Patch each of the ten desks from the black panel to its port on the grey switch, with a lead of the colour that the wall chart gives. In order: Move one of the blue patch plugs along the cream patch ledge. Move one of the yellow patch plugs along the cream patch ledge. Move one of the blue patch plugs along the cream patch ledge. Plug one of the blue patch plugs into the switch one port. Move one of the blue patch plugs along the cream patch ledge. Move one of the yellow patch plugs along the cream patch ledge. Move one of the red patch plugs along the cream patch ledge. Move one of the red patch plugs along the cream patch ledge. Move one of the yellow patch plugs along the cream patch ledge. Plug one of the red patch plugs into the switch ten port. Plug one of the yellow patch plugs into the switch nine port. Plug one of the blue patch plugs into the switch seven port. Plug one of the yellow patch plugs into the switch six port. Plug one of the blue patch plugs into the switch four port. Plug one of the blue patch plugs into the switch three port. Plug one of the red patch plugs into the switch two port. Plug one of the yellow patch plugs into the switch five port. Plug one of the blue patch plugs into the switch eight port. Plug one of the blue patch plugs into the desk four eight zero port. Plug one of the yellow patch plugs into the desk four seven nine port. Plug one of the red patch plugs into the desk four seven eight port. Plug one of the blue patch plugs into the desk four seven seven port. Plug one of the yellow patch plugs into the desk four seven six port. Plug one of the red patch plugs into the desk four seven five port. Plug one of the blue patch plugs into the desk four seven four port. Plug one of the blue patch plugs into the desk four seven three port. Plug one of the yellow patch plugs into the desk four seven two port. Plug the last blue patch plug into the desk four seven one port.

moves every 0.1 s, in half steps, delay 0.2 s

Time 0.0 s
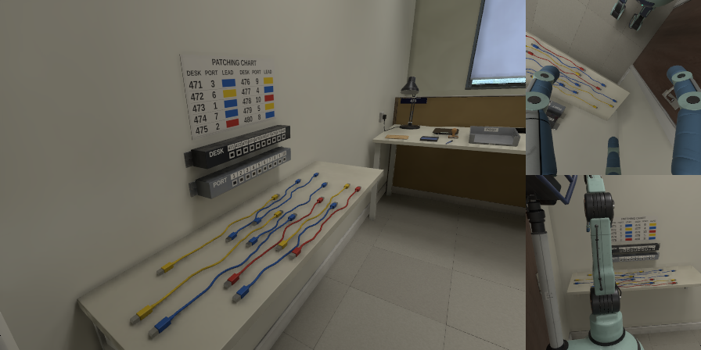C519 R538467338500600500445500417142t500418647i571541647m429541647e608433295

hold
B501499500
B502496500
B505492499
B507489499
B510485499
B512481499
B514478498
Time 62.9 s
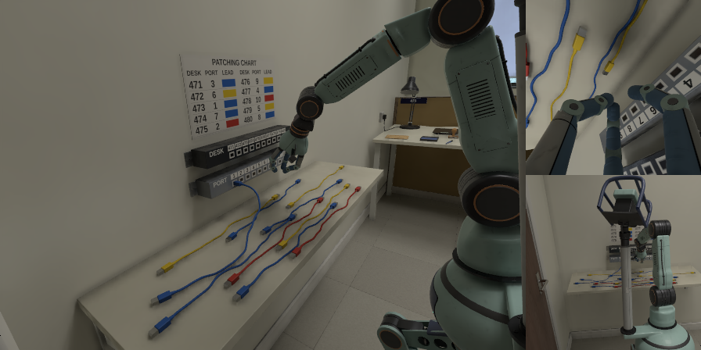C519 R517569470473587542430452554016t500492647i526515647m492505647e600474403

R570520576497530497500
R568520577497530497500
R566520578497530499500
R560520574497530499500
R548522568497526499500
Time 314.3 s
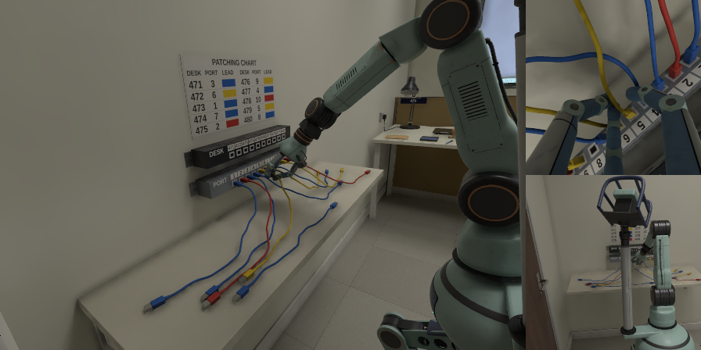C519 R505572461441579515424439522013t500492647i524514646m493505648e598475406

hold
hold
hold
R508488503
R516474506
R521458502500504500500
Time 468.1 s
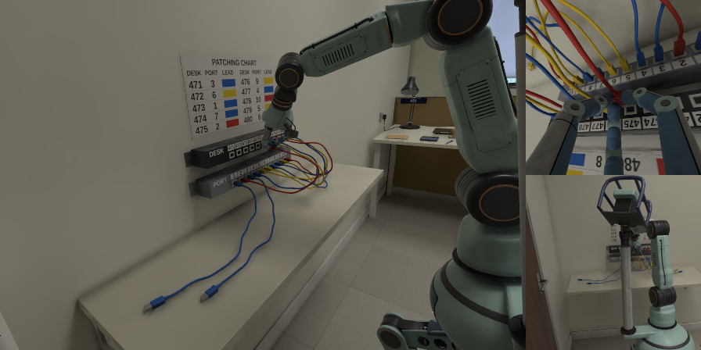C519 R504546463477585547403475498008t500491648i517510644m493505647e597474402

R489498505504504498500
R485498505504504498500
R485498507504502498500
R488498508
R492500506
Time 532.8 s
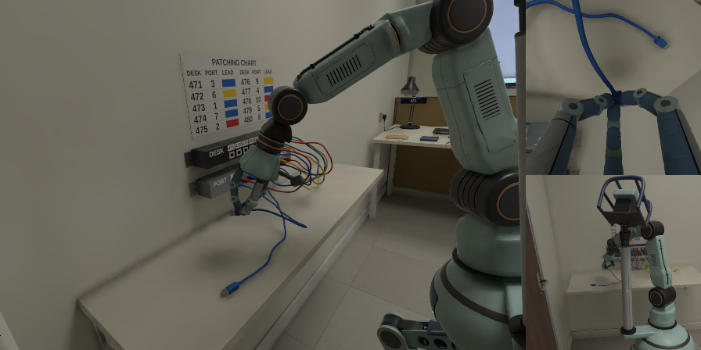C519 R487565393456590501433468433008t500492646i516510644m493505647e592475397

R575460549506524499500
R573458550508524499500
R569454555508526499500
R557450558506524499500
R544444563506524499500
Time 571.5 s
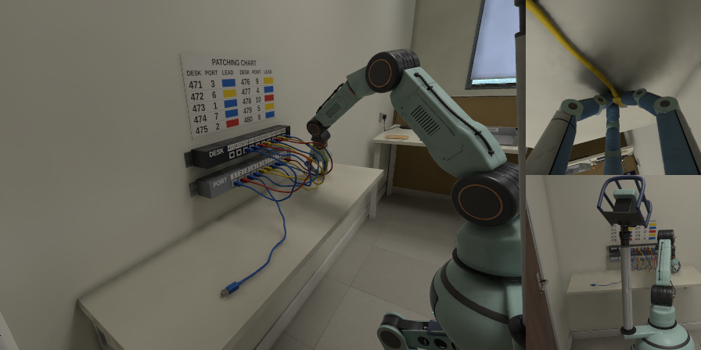C519 R559596532513591540474464590009t500491647i516511644m492504646e586496440

R500480500
R500486500
R501492502
hold
R500500500
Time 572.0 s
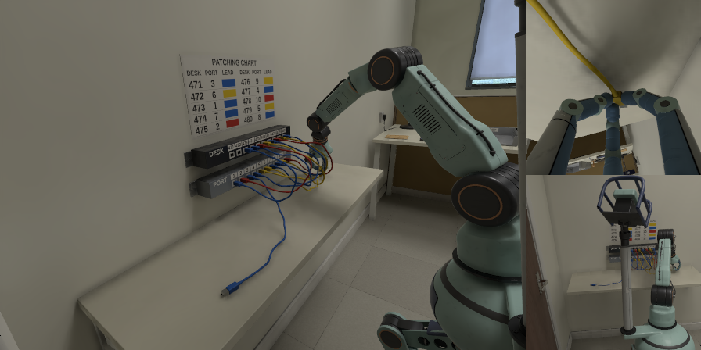C519 R559592532512591541474463589009t500491647i516511644m492504646e587494438

hold
R500498500
R500486500
R500470500
R500448500499498498500
R500430500499494498500
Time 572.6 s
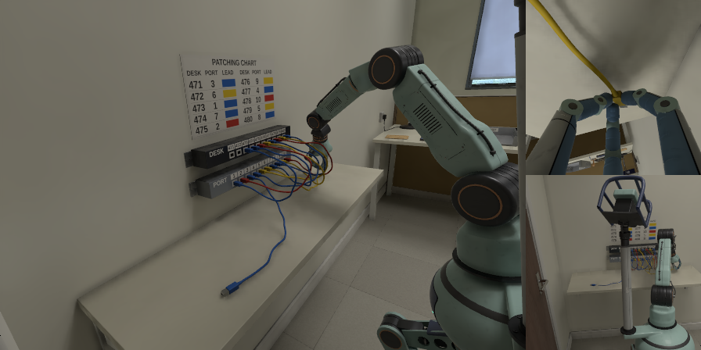C519 R559589532513591540474464590009t500491647i516511644m492504646e588494438

R500414500499488498500
R501406497498484496500
R509420472499482494500
R517444442499480494500
R521464416500480496500
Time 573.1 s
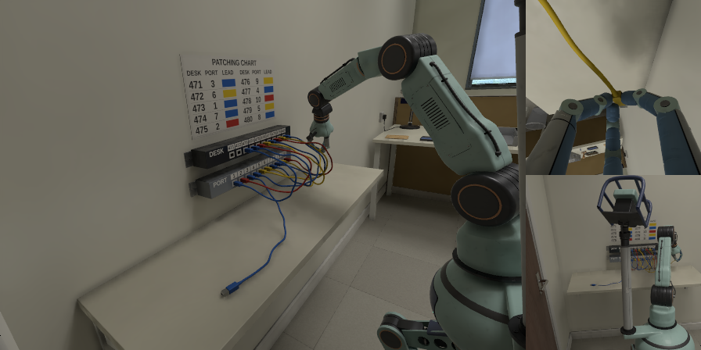C519 R560568531511591541465465587009t500491647i516511644m492504646e591488432

R524480403500480496500
R528494397499478494500
R529504399498480495500
R529510399498480495500
R527514400499480494500
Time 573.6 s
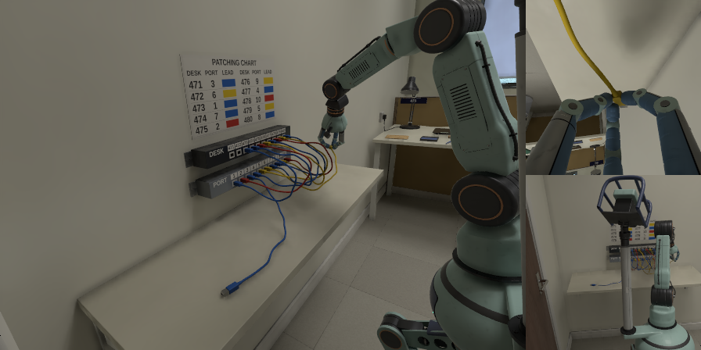C519 R566561507507590544446466577009t500491647i516511644m492504646e601475411

R528516397499480494500
R522512398499480494500
R499496406500478496500
R475480415500478496500
R454476418499480494500
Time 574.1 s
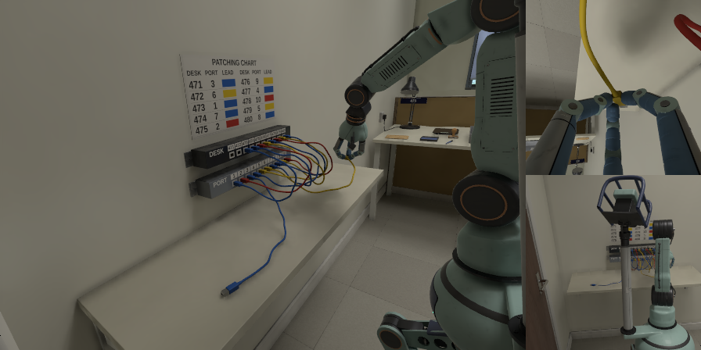C519 R573564479503589546430469565009t500491647i516511644m492504646e614470389

R442480416499480494500
R437484414500480496500
R438486416500480496500
R437484419500480496500
R434480422501480497500
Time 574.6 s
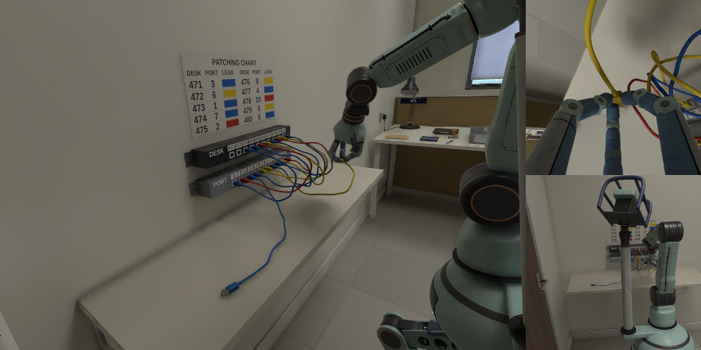C519 R560559456498588548418471549009t500491647i516511644m492504646e628469383

R430476422501478497500
R427472426501478497500
R426470433500480496500
R426468443500480496500
R420466459501480497500
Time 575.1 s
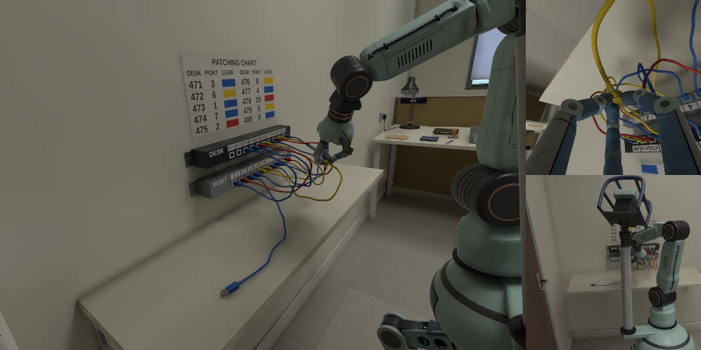C519 R542552435491587549409474531009t500491647i516511644m492504646e630470393

R418468480504480498500
R417468500504480498500
R413466517504478498500
R412466533504478498500
R410468543504480498500
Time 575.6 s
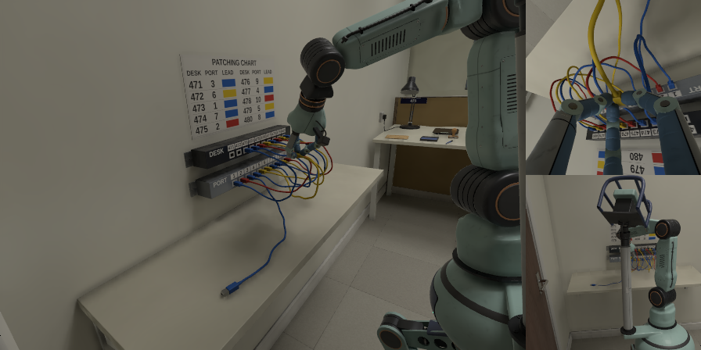C519 R520543428485586549404476512009t500491647i516511644m492504646e616470397

R412472544505480498500
R419478539506482499500
R432492535504484500500
R449510528503488501500
R465530520
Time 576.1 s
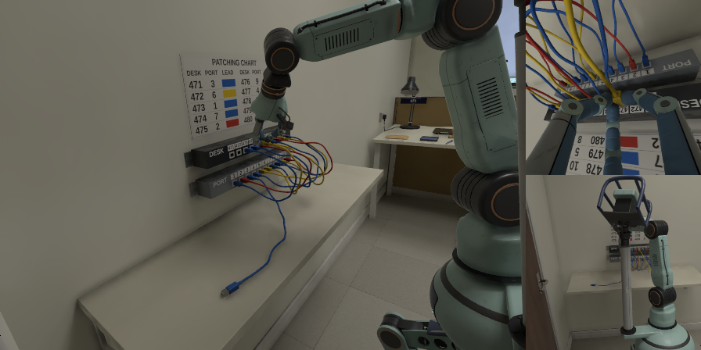C519 R496536439479585549402479494009t500491647i516511644m492504646e597474399

R477542513
R487540510
R493528508
R495514504
hold
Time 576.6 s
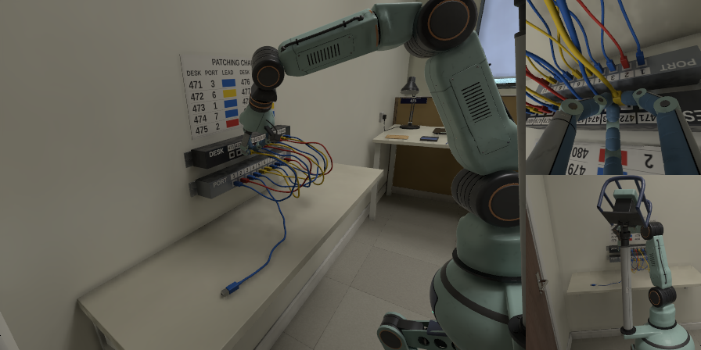C519 R489544443477584548403479490009t500491647i516511644m492504646e589477400

hold
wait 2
R495502502501498502500
R490502507502498505500
hold
hold
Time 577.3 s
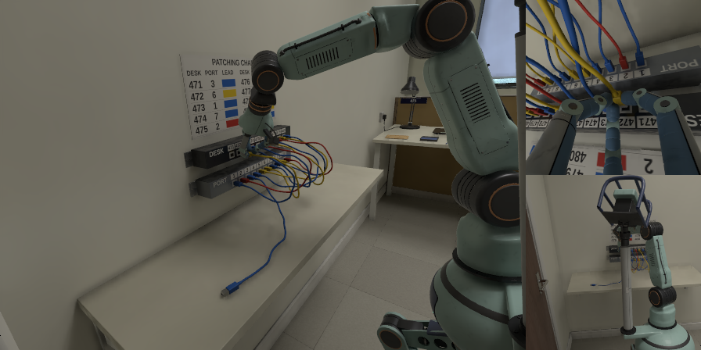C519 R488545444475584549403478489009t500491647i516511644m492504646e588478401

hold
hold
hold
R501500502496500502500
R501500502492500506500
R502500505485500511500
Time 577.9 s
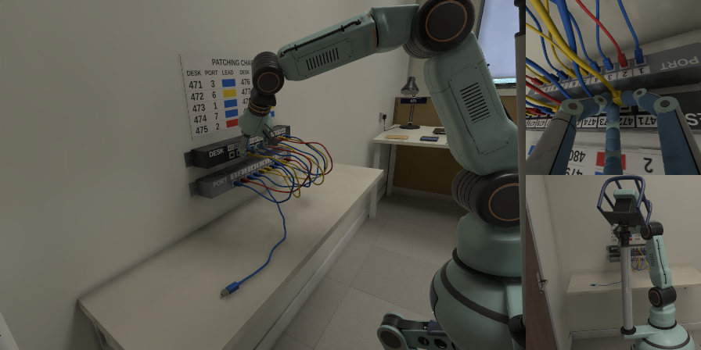C519 R487545444474583549403476489009t500491647i516511644m492504646e588478401

R503500507480500514500
R502500505482502513500
R501500502489502509500
R500500500495500504500
hold
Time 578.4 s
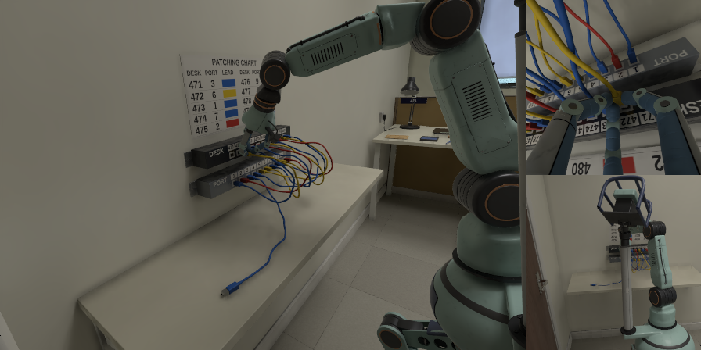C519 R487546445466586537406466494009t500491647i516511644m492504646e591476401

R500500500
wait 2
R500500500503500497500
R499500498508500494500
R498500496513500490500
R498500495516500486500
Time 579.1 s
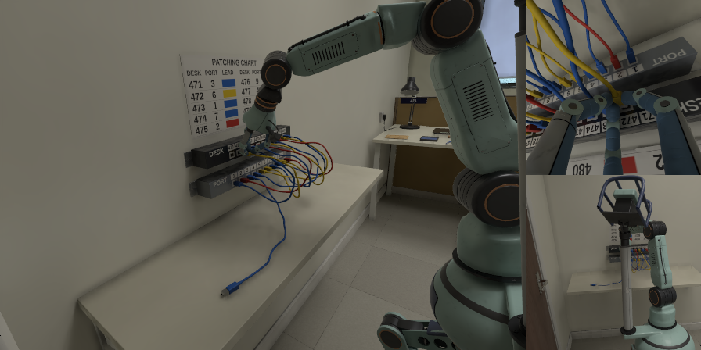C519 R487546445466586537406466494009t500491647i516511644m492504646e592476402

R496500495515500489500
R497500497512500492500
hold
hold
hold
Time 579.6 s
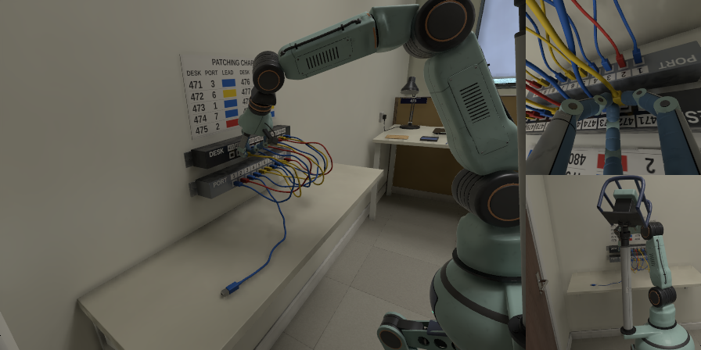C519 R487545445474584548404475490009t500491647i516511644m492504646e588478401

hold
R497500503
R494500507502500499500
R494500507
R494500505
R493500503
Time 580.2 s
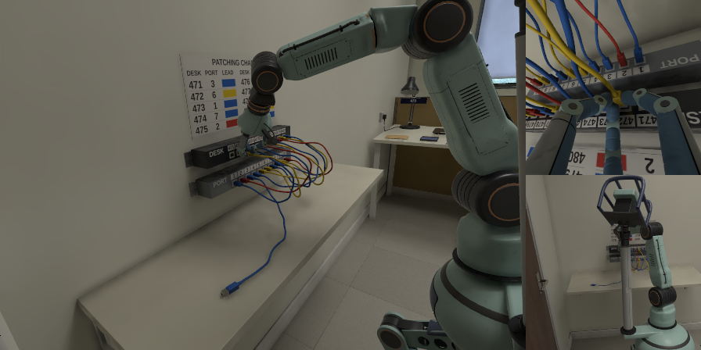C519 R486545445474584549403476490009t500491647i516511644m492504646e587478401

R493500503
R494500505
R492500506
R491500504
R491502504
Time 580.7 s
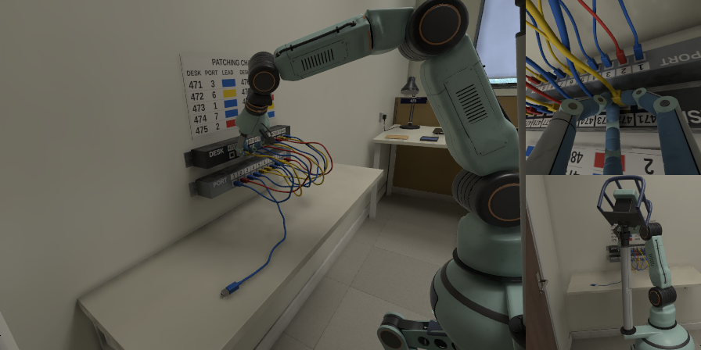C519 R485545446475584549403477490008t500491647i516510644m492503646e585479401

R493502503
R493502503500500500500t500503500m501502502
R496502502t500505499m502503502
R502502499t500508498m503505503
R504502498t500511496m503507502
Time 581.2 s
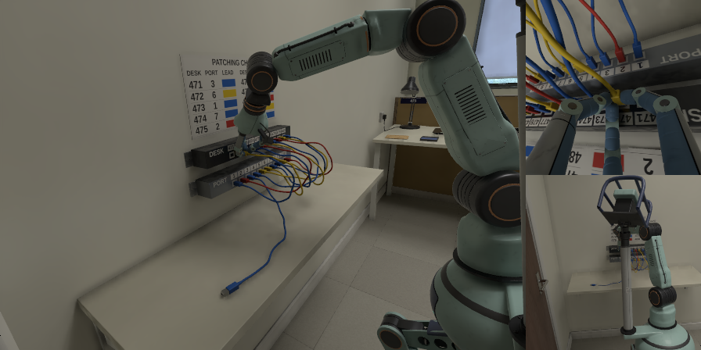C519 R484545447475584549403477490009t500489648i516508644m492502646e584479401

Rt500513494m504508500
Rt500514492m504507498
hold
Rt500500499i504502500m501499498
Rt500499499i507502500m502497498
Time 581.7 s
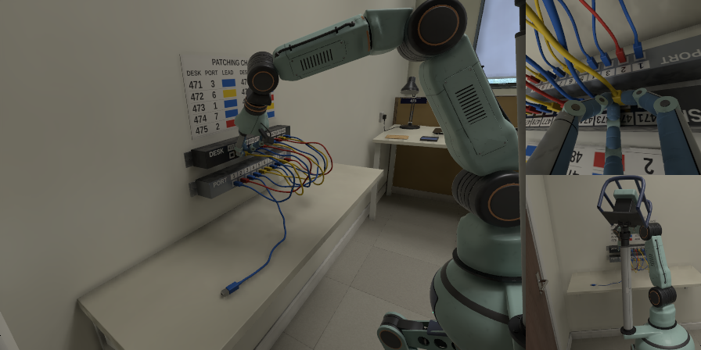C519 R485545447475583549403477490008t500492648i516511644m492505648e585479401

Rt500499498i508503499m503496497
Rm503497498
Rt500503498i499500500m504498499
Rt500505499i496498501m504499500
hold
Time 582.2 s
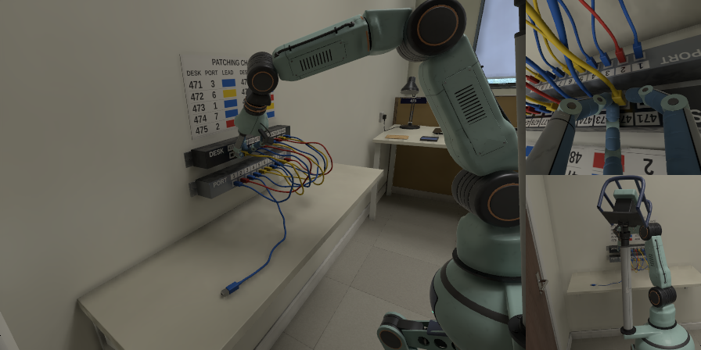C519 R484545447475584549403477490014t500490646i523514644m493503646e585479401

hold
Rt500501500m499501500
hold
Rt500502500m499502499
Rt500503500
Rt500504499
Rm501501500
R507498497498502501500
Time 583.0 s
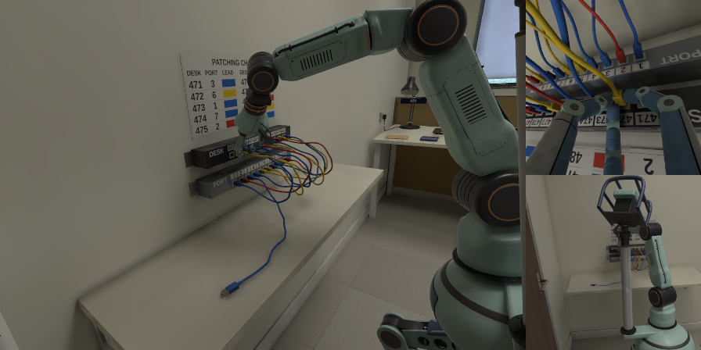C519 R485545446475584549403477490011t500492647i520512645m492505646e585479401

R515496493494504505500
R521498488488506512500
R525504487483510516500t500498499i499499499m501498500
R520508491480510518500t500497500i498499499
R514514496475506518500t500498500i500499501
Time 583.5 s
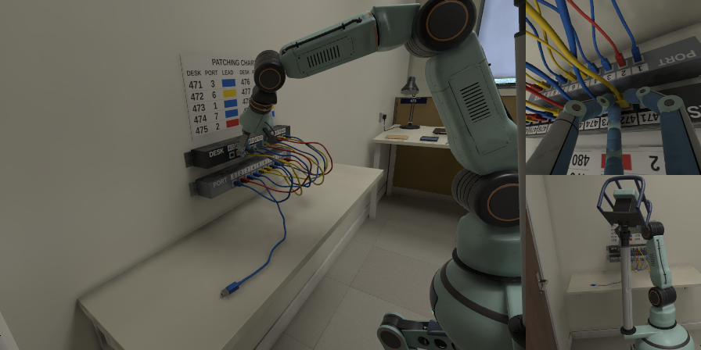C519 R488545445471585544405470495010t500494647i520512645m492506646e589477401

R508516499475506518500
R503514501479506516500t500501500i501500502
R498516496490506511500
R495516494500508509500i500500501
R494512492502508505500
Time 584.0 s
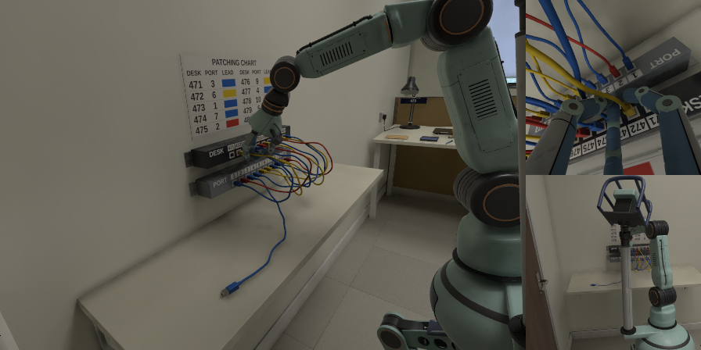C519 R490549443460587530411456509011t500491647i520512646m493504647e596475401

R497508493502506504500
R498504496
hold
hold
hold
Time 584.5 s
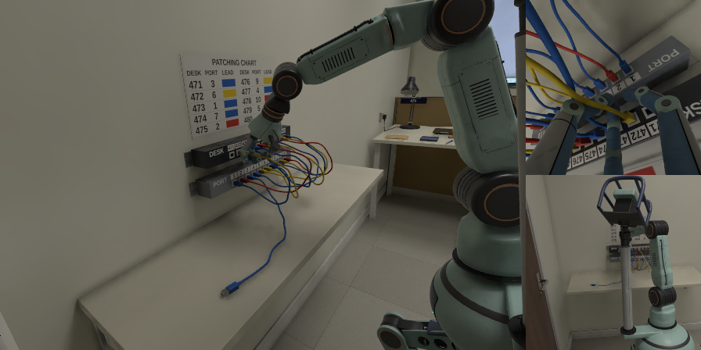C519 R489551442458585533413452513011t500492647i520512647m493504647e596474401

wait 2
Ri490494499
Ri487492496
Ri486492495
Ri486492493
Ri490494495
